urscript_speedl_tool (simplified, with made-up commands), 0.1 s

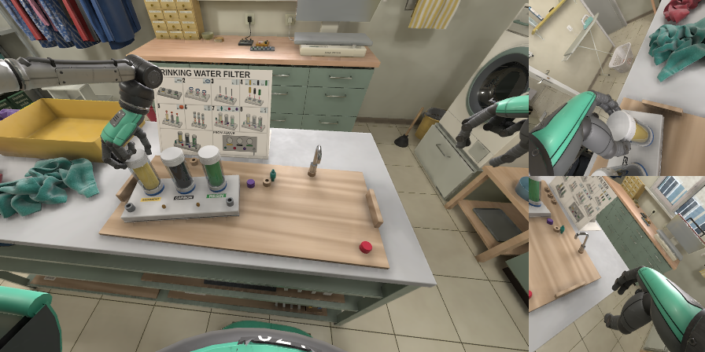R 428 262 309, -1 100 2, -39 -2 92, 44, tips 15 17 124, 24 76 125, 7 76 126, -10 40 66, -21 39 60. L -353 363 406, 0 100 0, 72 0 69, 53, tips 15 -12 125, 24 -80 126, 6 -80 126, -10 -40 66, -21 -39 60. Base. Head 7 45. Camera 1393, 0 74 68, 100 1 0

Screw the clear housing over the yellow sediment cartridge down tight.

right: speedl(in_tool([0.000, 0.000, 0.000, 0.00, 0.00, 0.00]), a=5)
right: rq_move(136)
right: set_thumb([0.000, 0.000, 0.000])
right: set_index([0.000, 0.000, 0.000])
right: set_middle([0.000, 0.000, 0.000])
right: set_ring([0.000, 0.000, 0.000])
right: set_little([0.000, 0.000, 0.000])
left: speedl(in_tool([0.000, 0.000, 0.000, 0.00, 0.00, 0.00]), a=5)
left: rq_move(158)
left: set_thumb([0.005, -0.087, -0.015])
left: set_index([-0.003, 0.039, -0.009])
left: set_middle([0.000, 0.040, -0.010])
left: set_ring([0.000, 0.000, -0.015])
left: set_little([-0.002, 0.000, -0.011])
set_base([0.000, 0.000, 0.00])
set_head([0.00, 0.00])
